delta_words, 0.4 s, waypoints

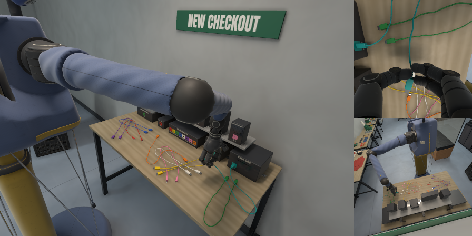R 224 672 806, 0 100 0, -76 0 -65, 0, tips 0 -13 158, 15 4 160, -15 12 160. Base. Camera 787, 3 45 89, 100 -6 0

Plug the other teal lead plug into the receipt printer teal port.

R down 40 away 80 cw 33t500504498i500497499m500496498 B500500500
